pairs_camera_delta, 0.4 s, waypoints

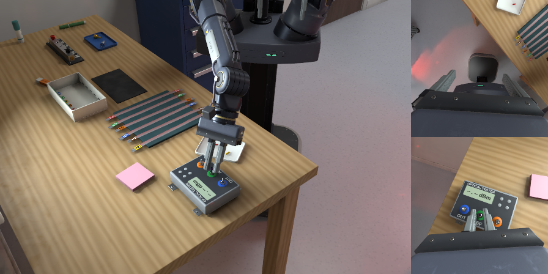R 17 77 1064, -23 96 17, -89 -27 37, 15. L 220 -358 1194, 3 77 64, -98 -10 17, 110. Camera 1597, -3 -77 -63

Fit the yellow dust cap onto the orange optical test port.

R: position x=+9 y=-36 z=-4 rotation rx=+0.2 ry=+0.0 rz=-0.2 | L: position x=+0 y=+0 z=+0
